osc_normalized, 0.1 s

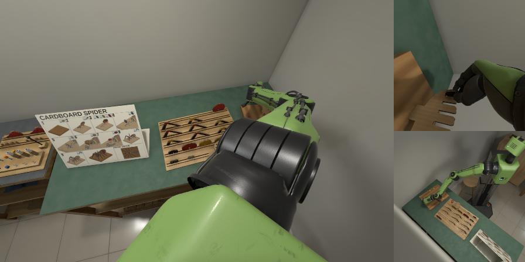R 190 -816 131, -50 -55 -67, 71 -71 5, 2, tips 15 37 124, 24 53 125, 6 54 125, -10 43 56. Base. Head -52 58. Camera 92 -55 785, 33 -42 -85, -79 -62 0

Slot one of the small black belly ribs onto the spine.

[0.000, -0.001, -0.022, 0.000, 0.000, 0.000, 1.00, 0.000, 0.000, 0.000, 0.000, 0.000, 0.000, 0.000, 0.000, 0.000, 0.000, 0.000, 0.000, 0.000, 0.000, 0.000, 0.000, 0.000]
